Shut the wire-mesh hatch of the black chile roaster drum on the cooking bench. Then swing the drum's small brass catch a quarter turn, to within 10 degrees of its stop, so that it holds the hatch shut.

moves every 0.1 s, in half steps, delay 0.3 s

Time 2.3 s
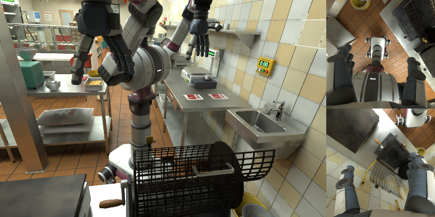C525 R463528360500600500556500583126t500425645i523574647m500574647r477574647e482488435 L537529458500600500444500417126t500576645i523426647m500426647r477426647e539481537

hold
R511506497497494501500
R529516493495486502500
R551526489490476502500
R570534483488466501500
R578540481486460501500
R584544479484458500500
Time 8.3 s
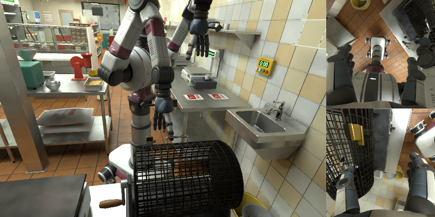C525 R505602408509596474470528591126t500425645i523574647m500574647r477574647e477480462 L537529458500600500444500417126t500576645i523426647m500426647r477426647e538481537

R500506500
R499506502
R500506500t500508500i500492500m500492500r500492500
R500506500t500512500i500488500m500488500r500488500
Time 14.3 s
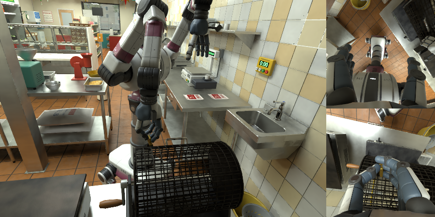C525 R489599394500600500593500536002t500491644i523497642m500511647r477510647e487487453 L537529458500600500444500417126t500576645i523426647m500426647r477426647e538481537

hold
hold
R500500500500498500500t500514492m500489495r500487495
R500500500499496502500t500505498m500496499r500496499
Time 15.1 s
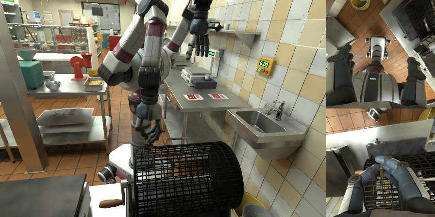C525 R489599394500600500599500515004t500490645i523497642m500511647r477512648e487487453 L537529458500600500444500417126t500576645i523426647m500426647r477426647e539481537

R500488500t500488500i500518503m500510499r500511499e491494504
R500476500t500496500i500511503m500502499r500502499e485490510
R499454502t500490500i500517503m500508499r500507499e472480519
R497432501t500485500i500518502m500513500r500513500e455470526
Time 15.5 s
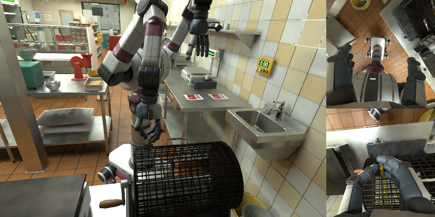C525 R489598394500600500598500518011t500486645i523502643m500515648r477516648e487486453 L537529458500600500444500417126t500576645i523426647m500426647r477426647e539481537

R491416500t500477500i500525501m500522500r500519500e450470530
R484412496t500473500i500528501m500526500r500522501e454474532
R482422495t500472500i500530500m500527500r500528500e464482529
R484436496t500470500i500526500m500527500r500525500e466484518
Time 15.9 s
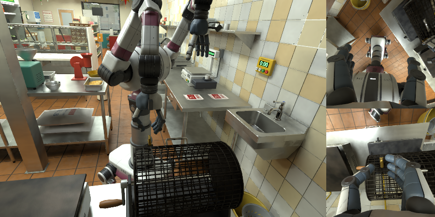C525 R489587394500600500598500518036t500473645i523523646m500527647r477527647e480482457 L537529458500600500444500417126t500576645i523426647m500426647r477426647e539481537

R488456498t500470499i500529499m500523500r500528499e472488510
R492474498t500480499m500514500r500518499
R496490500m500508499r500511498
Rt500495499m500505499r500504499
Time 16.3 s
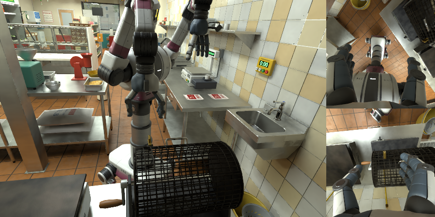C525 R485571394500600499598500518101t500441646i523557647m500560648r477558648e472477463 L537529458500600500444500417126t500576645i523426647m500426647r477426647e539481537

hold
Rr500501500
hold
Rm500501500
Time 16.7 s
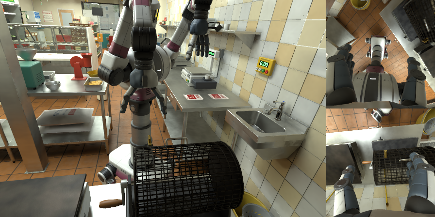C525 R484569394500600500598500518126t500426645i523574646m500572647r477574646e469477464 L537529458500600500444500417126t500576645i523426647m500426647r477426647e539481537

hold
hold
hold
hold
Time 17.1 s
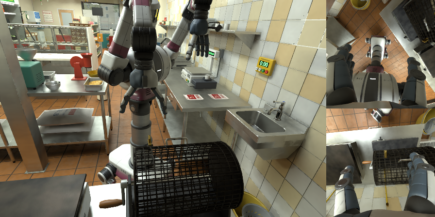C525 R484569394500600500598500518126t500424645i523574646m500574646r477574646e470477464 L537529458500600500444500417126t500576645i523426647m500426647r477426647e539481537

hold
hold
hold
hold
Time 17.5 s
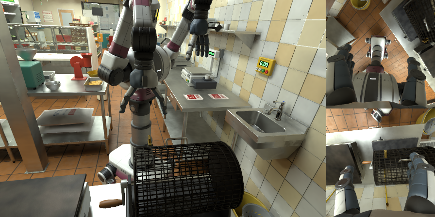C525 R484569394500600500598500518126t500424645i523574646m500574646r477574646e470477464 L537529458500600500444500417126t500576645i523426647m500426647r477426647e539481537

done
